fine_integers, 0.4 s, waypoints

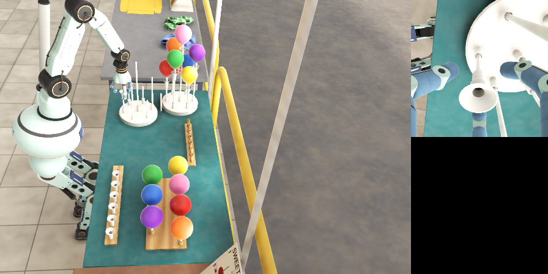R 295 142 157, 0 0 -100, 91 -40 0, 54, tips 0 -35 147, 31 17 147, -30 17 146. Base. Camera 143 -1703 1435, 26 72 -65, 96 -27 8
29539,14245,15700,26314,17127,54,5380,0,-3480,14652,3051,1720,14670,-3030,1730,14631,0,0,0

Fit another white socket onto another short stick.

29497,13771,21169,26234,17236,36,4801,0,-3229,14601,2698,1571,14620,-2729,1630,14581,-1,-1,-1
